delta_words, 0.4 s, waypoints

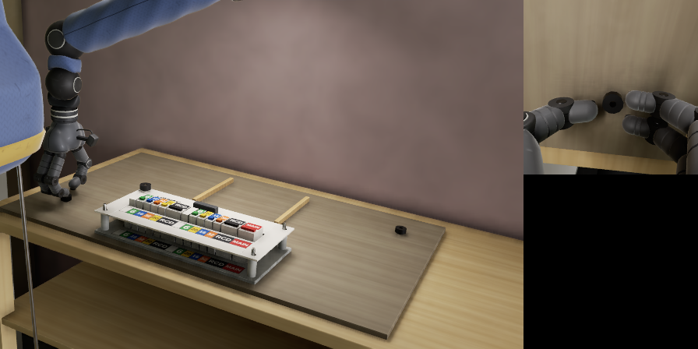R -426 563 1361, 0 100 0, -38 0 -93, 28, tips 0 -26 159, 15 25 160, -15 24 160. Base. Camera 598, 3 33 94, 100 -8 0

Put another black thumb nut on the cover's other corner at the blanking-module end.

R down 19 close 1t500500500i500500500m500500500 B500500500
